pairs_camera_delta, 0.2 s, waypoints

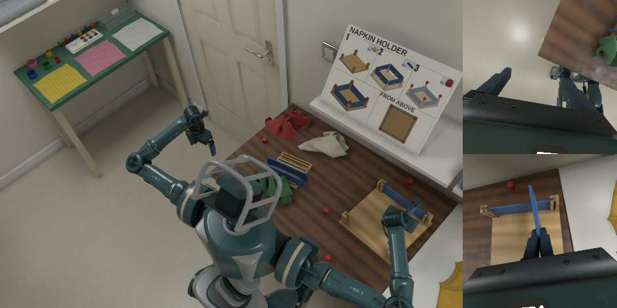R 651 239 1582, 53 9 85, 72 48 -50, 5. L -125 -28 1850, 14 61 78, 80 40 -45, 110. Base. Camera 2369, -14 -61 -78

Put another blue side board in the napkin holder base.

R: position x=+21 y=+17 z=-12 rotation rx=+0.9 ry=+3.3 rz=+4.3 grip=-5 | L: position x=+0 y=+0 z=+0
